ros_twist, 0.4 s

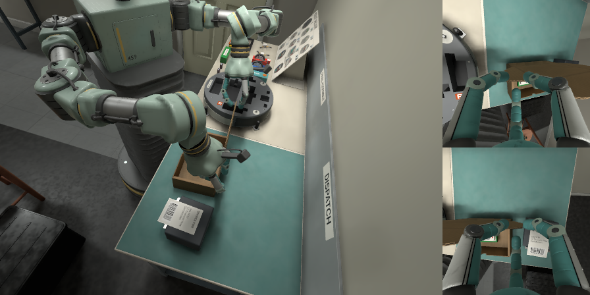R 694 -97 229, 22 31 -93, 16 -95 -27, 30, tips 0 -23 147, 19 11 147, -20 11 147. L 504 150 220, 38 -18 -91, 86 -30 42, 30, tips 0 23 147, 20 -11 147, -20 -12 147. Base. Camera 863 -299 710, -40 45 -80, 63 76 11

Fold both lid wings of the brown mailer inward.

right_twist: {linear: {x: 0.001, y: 0.001, z: -0.064}, angular: {x: 0.00, y: 0.00, z: 0.00}}
right_gripper: {position: 0.030}
right_thumb: {thumb_x: 0.000, thumb_y: 0.000, thumb_z: 0.000}
right_index: {index_x: 0.000, index_y: 0.000, index_z: 0.000}
right_middle: {middle_x: 0.000, middle_y: 0.000, middle_z: 0.000}
left_twist: {linear: {x: -0.001, y: -0.001, z: -0.053}, angular: {x: 0.00, y: 0.00, z: 0.00}}
left_gripper: {position: 0.029}
left_thumb: {thumb_x: 0.000, thumb_y: 0.000, thumb_z: 0.000}
left_index: {index_x: 0.000, index_y: 0.000, index_z: 0.000}
left_middle: {middle_x: 0.000, middle_y: 0.000, middle_z: 0.000}
cmd_vel: {linear: {x: 0.000, y: 0.000}, angular: {z: 0.000}}
